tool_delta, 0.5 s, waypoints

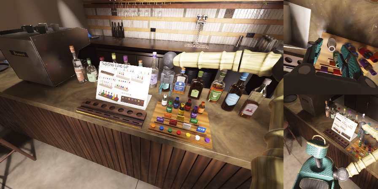R 164 485 695, -1 100 0, 94 1 -33, 56. Base. Head -16 36. Camera 616, 0 59 81, 100 0 0

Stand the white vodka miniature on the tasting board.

R500500507500501500500 B500500500
